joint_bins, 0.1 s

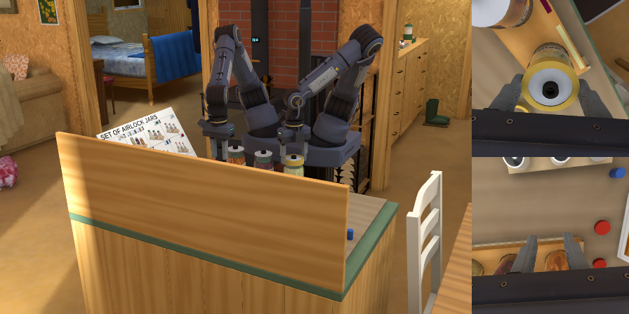R joints -26 41 -13 88 -12 58 22, 506 -95 161, 0 0 -100, 0 -100 0, 36. L joints 11 27 33 120 -44 53 -77, 374 141 141, 0 0 -100, -79 61 0, 72. Torso joints 589. Base. Camera 1903 857 783, -79 -50 -35, -52 85 -3

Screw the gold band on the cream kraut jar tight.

128 128 128 128 128 128 128 83 128 128 128 129 128 128 128 145 128 128 128 128
